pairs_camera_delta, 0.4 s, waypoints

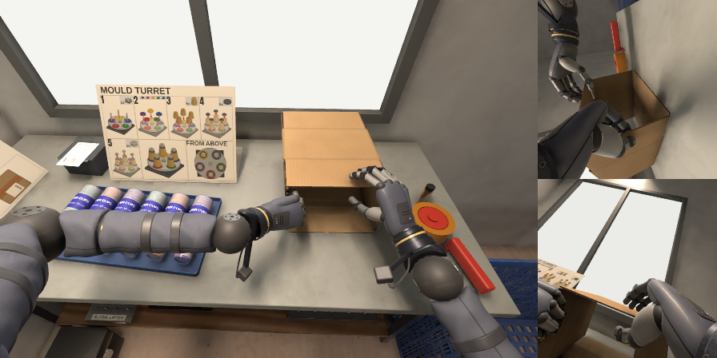R 194 22 568, -41 -25 87, 1 -96 -28, 40, tips 15 19 124, 21 74 125, 4 73 126, -12 76 122, -27 76 109. L 47 71 652, 7 -24 97, -100 -2 6, 0, tips 14 -39 124, 18 -51 125, 3 -51 126, -13 -50 121, -30 -49 109. Base. Head 4 46. Camera 1392, 0 -70 -72

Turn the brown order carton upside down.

R: position x=-5 y=-30 z=+10 rotation rx=+0.0 ry=+0.1 rz=+0.0 grip=-14 thumb thumb_x=+0 thumb_y=+6 thumb_z=+0 index index_x=+0 index_y=-8 index_z=+0 middle middle_x=+0 middle_y=-10 middle_z=+0 ring ring_x=+0 ring_y=-9 ring_z=+0 little little_x=+0 little_y=-9 little_z=+0 | L: position x=-2 y=-7 z=-8 rotation rx=-2.4 ry=+0.6 rz=-3.6 thumb thumb_x=+2 thumb_y=-27 thumb_z=-13 index index_x=+2 index_y=+17 index_z=-8 middle middle_x=+2 middle_y=+7 middle_z=-4 ring ring_x=+0 ring_y=+1 ring_z=+0 little little_x=+0 little_y=+0 little_z=+0
